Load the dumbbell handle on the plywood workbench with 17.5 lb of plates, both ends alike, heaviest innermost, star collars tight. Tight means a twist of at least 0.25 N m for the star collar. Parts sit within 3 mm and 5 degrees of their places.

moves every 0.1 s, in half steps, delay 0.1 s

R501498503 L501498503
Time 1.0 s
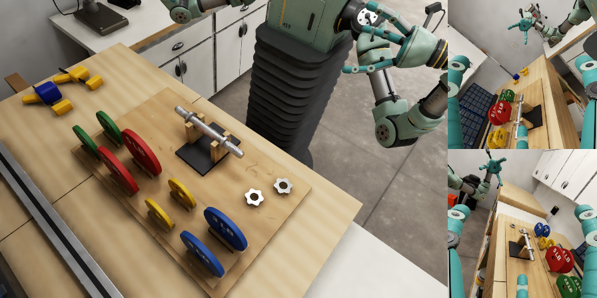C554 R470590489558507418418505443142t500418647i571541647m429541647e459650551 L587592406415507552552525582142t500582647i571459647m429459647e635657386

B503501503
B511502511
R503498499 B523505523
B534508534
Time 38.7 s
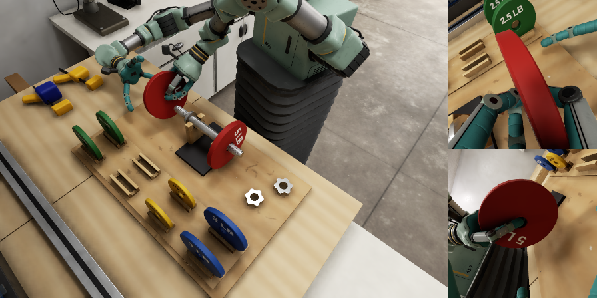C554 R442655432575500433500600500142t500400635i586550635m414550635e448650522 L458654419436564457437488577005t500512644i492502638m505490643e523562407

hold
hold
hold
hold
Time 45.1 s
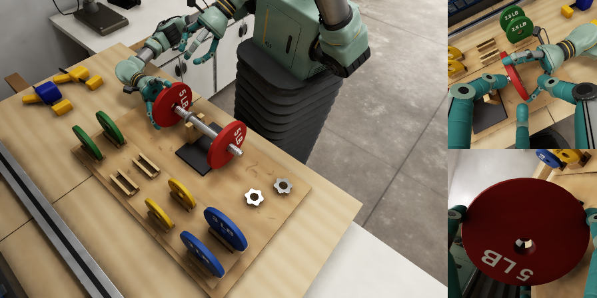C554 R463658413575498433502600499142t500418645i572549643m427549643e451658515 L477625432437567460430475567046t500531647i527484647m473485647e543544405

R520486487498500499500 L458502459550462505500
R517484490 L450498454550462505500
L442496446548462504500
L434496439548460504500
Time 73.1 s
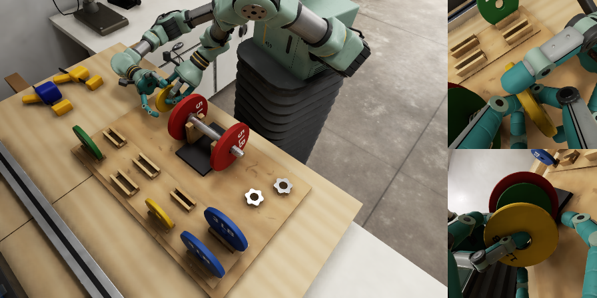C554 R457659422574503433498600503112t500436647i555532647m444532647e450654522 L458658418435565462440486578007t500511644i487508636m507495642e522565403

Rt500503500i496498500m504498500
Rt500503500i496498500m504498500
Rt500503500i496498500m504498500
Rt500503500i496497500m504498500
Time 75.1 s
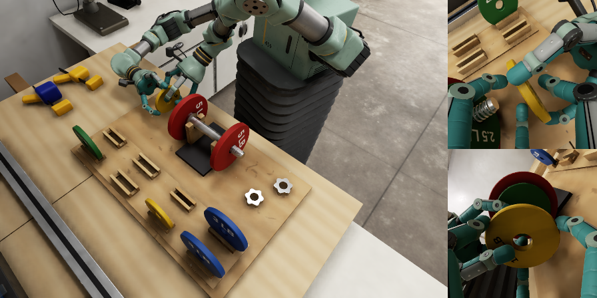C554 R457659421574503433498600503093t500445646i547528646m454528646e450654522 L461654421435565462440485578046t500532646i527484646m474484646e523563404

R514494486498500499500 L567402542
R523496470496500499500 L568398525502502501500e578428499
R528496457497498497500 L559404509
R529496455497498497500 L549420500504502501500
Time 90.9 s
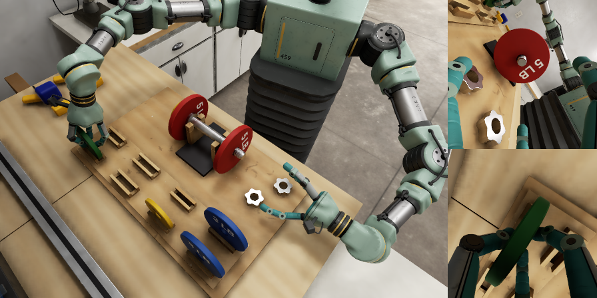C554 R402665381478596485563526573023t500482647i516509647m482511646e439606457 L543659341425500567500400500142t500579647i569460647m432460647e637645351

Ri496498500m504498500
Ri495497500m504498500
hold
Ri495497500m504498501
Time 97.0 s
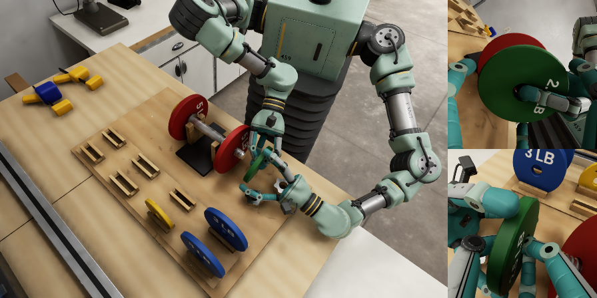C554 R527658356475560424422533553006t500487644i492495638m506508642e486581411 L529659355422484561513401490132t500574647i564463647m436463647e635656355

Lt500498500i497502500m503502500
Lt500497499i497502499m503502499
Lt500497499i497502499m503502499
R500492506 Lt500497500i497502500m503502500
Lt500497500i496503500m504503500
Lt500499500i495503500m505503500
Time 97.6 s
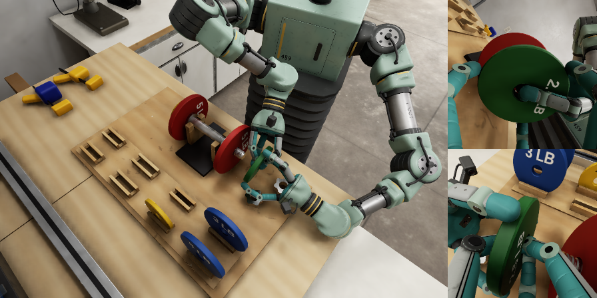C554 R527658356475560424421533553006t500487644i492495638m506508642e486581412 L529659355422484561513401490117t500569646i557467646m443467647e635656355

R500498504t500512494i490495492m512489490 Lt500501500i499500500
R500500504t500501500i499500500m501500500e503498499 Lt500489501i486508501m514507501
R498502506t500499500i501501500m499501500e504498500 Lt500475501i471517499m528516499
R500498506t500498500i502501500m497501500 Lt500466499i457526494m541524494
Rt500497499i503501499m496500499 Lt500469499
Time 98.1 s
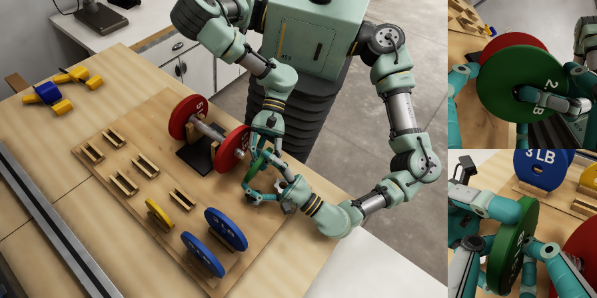C554 R527659356475560424421533552008t500485645i493496640m505511643e487581411 L529660355422484561512401490114t500565647i557466646m445467646e635656355

Rt500491500i515507503m488504501 Lm541525493
Rt500479501i532517506m478509503 Li458527493
Rt500480501i533517506m476505503
Rt500489501i536519504m480501503 L500490506500500500500i459527494
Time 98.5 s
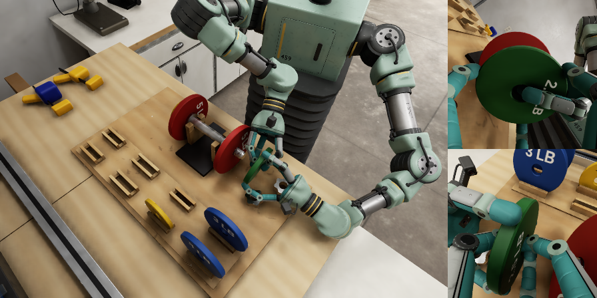C554 R527659356475560424421533552014t500475645i503503641m495516644e488580411 L529660355422484561512401490113t500564647i556465646m445467646e635656355

Rt500500501i528513502m488500501
R508492512t500505501i507504502m490498501 Lt500472498m540525494
R522476526t500505500i495498501m491496501
R537458541m491495501
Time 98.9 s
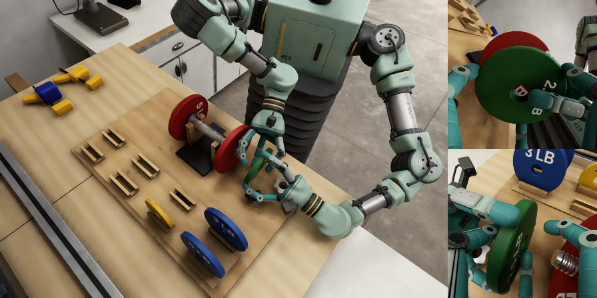C554 R528658357474560424422533553053t500467647i535520646m477520646e489579412 L530660355422485561512401490113t500563647i556464646m445466646e636656355

R552444553i493497501m494495501
R554436558m495494500
R551430561501498503500m497492500
R536424560506496507500m498491499 L487492510497502497500
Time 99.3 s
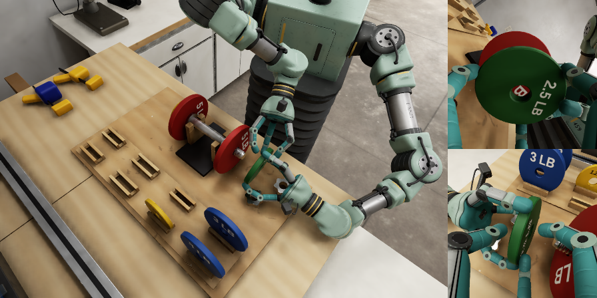C554 R534650364474560424421533553049t500469646i527516647m472521647e494573413 L530660355422485561512401490113t500563647i556464646m445466646e636656355

R519418559509494510500m500493499 L474490517491504490500
R504422553511494511500m503500500 L465490523485508483500
R499432545509496510500m504502500 L462488526483510483500e461456478
R498452532508496507500m503503500 L470492522486508486500
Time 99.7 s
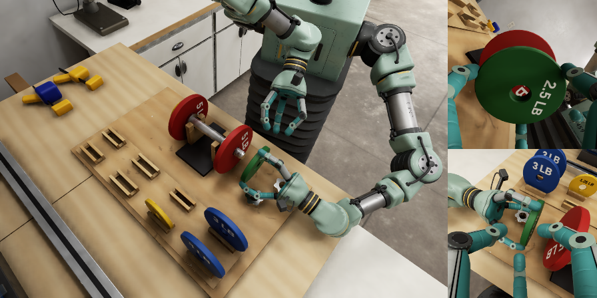C554 R539636375473562426418525551047t500469646i527516647m470513647e496559422 L526660357424493564505400495113t500563647i556464646m445466646e631652353

R500472517 L482490512492504493500
L496494505i458527494m541525494
hold
L501492503500500500500
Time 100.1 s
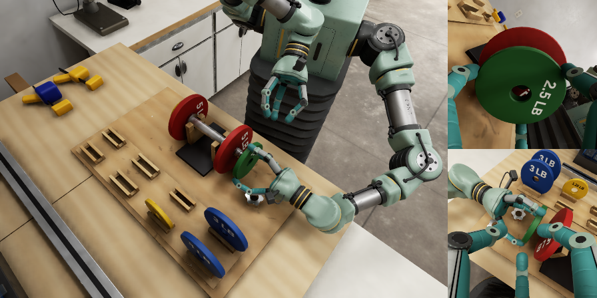C554 R539631377473564428417522551046t500469646i527516647m473515646e496557424 L522660359425500566500400500113t500563647i556464646m445466646e629649352

L500492504
R500498506
hold
R496496509
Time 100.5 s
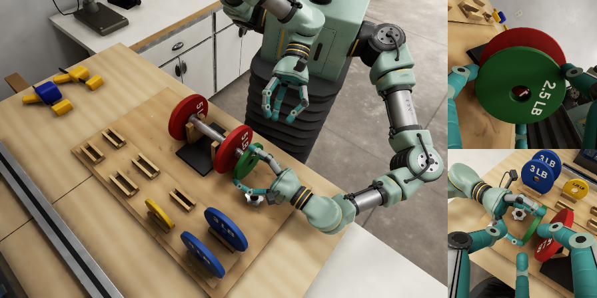C554 R539631377473564428417522551046t500469646i527516647m473515646e496557424 L523660359425500566500400500113t500562647i556464646m445465646e629649351

R496496509
R496496509
hold
hold
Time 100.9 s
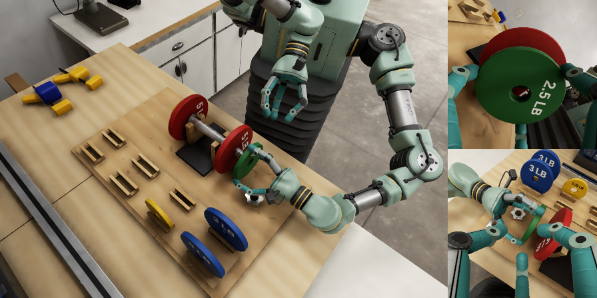C554 R539631378473564428417522551046t500469646i527516647m473515646e496557425 L523660359425500566500400500113t500562647i556464646m445465646e629649351

hold
R481494494500510489500 L496488509
R461488484501520477500 L495484513
R438482473502530462500 L493484512t500474499m542525494
R425480466503534456500 L494488510498500499500
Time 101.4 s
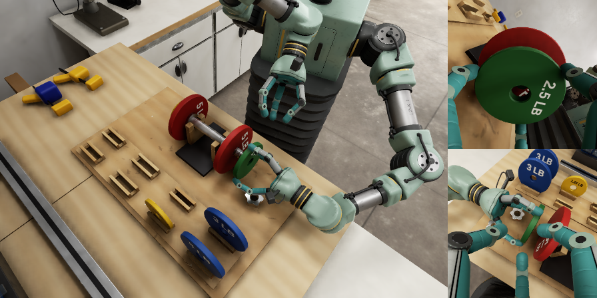C554 R536631377473565429420526555046t500469646i527516647m473515646e491558426 L523659359425500566500400500113t500562647i556464646m445465646e629648351

R417480460502538451500 L492492510
R413480459502540451500 L490492513
R409482457502540451500 L490492515
R408482455502540451500 L489488517
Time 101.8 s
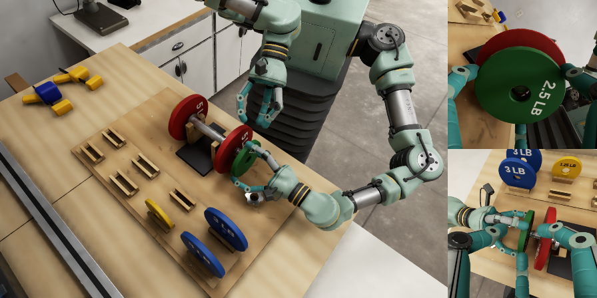C554 R522628369477574437445544571046t500469646i527516647m473515646e472567431 L521659361425501566499400501113t500562647i556463646m445465646e629648351

R401486452502540451500 Lt500474498m543525493
R395488449502540451500 L496490509
R386494446502538453500
R383498442502538453500 Li457527494m541526494
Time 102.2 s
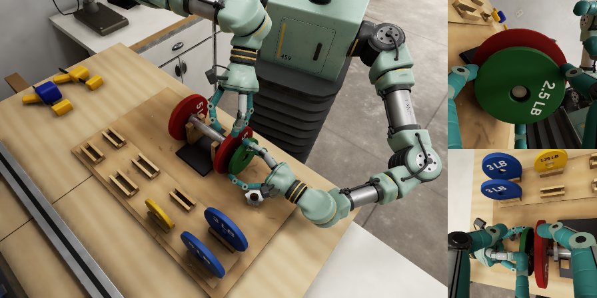C554 R505626360486581443479554582046t500469646i527516647m473515646e458578437 L519658362425501566499400501113t500561647i556463646m446464646e628648351

R385508443502540453500
R390518445502540451500
R397534450502540451500
R403544452502540451500
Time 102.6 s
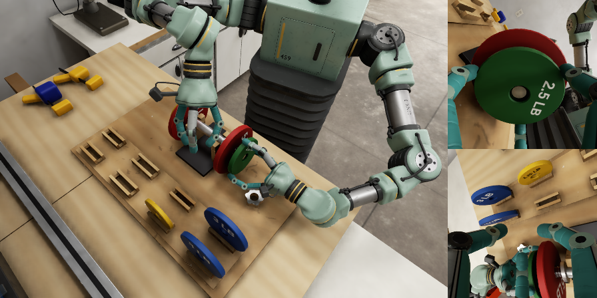C554 R485627350497585447515553584046t500469646i527516647m473515646e451590441 L519658362425501566499400501113t500561647i556462646m445464646e628648351

R408556456502540451500
R415564459502540453500
R419572461502538453500
R424572463503538456500 Lm542525494
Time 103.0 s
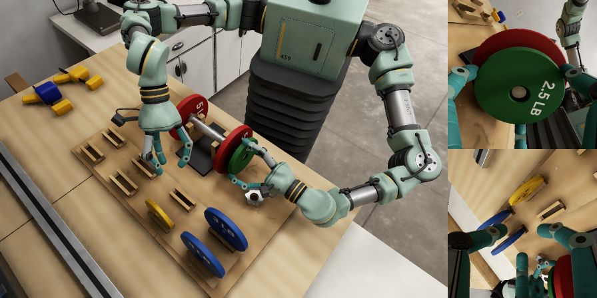C554 R468637341510585448549541577046t500469646i527516647m473515646e448602440 L519658362425501566499400501113t500561647i556462646m445464646e628648351

R437562470503532460500
R452548479502526468500
R472526489499516480500
hold
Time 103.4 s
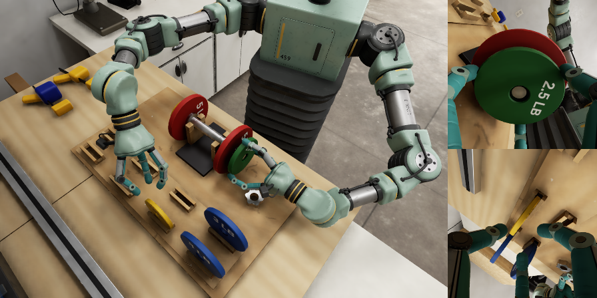C554 R456649335521582447572524565046t500469646i527516647m473515646e448612436 L519658362425501566499400501113t500561647i556462646m445464646e628648351

R501498503
hold
hold
hold
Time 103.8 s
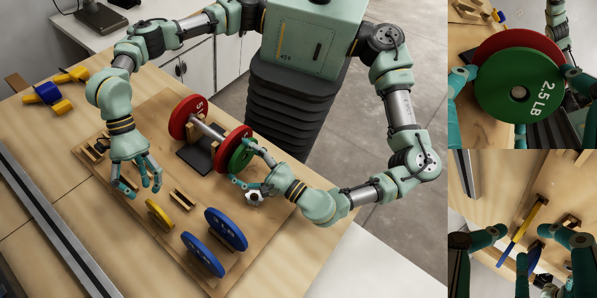C554 R455651334522581446575521563046t500469646i527516647m473515646e448614436 L519658362425501566499400501113t500561647i556462646m445464646e628648351

hold
R504496501
R506494500 L502492505
L502490505t500476498m543524493
hold
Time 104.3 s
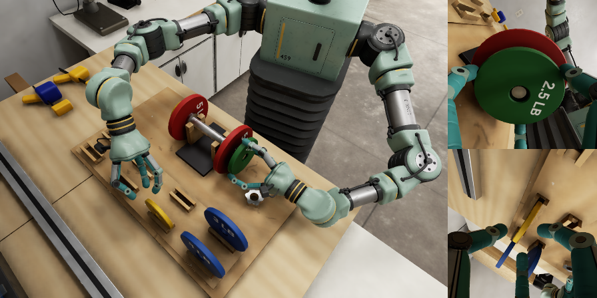C554 R455651333522581446575521563046t500469646i527516647m473515646e449614436 L519658363425501566499400501113t500561647i556462646m446464646e628648351

R505496504
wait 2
R503496503 Li456527494m542526494
R506502500 L498492506
R514522491 L484492519501502503500
R525546480 L469492535
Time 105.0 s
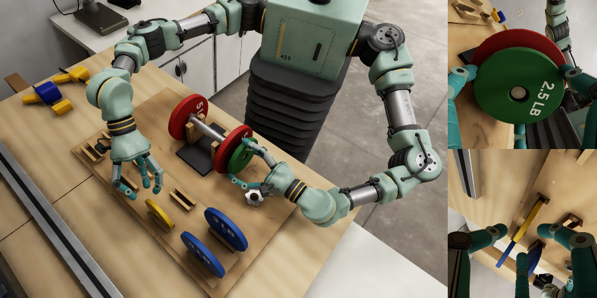C554 R455651333522581446575521563046t500469646i527516647m473515646e449614436 L519658363425501566499400501113t500560647i556462646m446463646e628648351

R535564473 L460492540
R535568473t500504500i495497500m504498500 L463492539500500500500
R533562477 L470492533t500474498i459530494m540529494
R526548484t500504500i495497500m504498500 L475492531
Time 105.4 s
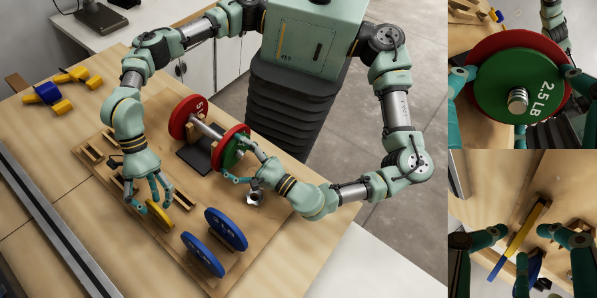C554 R461662327522581446575521563042t500471646i525515647m474515646e451620431 L513658367426500567500400500113t500560647i556461646m445463646e624650352

R516526493t500504500i495497500m504498500 L481492525
Rt500504500i495497500m504498500
R500498506t500504500i495497499m504498500
Rt500504500i495497499m504498500 L489496517t500482500i470521499m529520499
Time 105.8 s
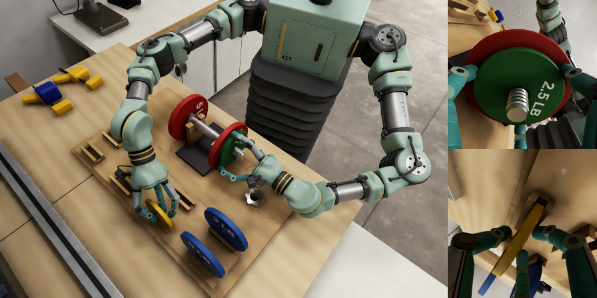C554 R464667325522581446575521563031t500476646i519511647m479512646e454623429 L512658369426500567500400500113t500560647i556462646m445464646e623650352

Rt500504500i495497500m504498500 L495496513t500495500i491506501m509506501
Rt500504500m504498500 L499498508t500501500i501500500m499500500
Rt500504500i496498500m504498500 Lt500502500i502499500m498499500
Rt500504500i495497500m504497500 Lt500504500i502500501m497500501
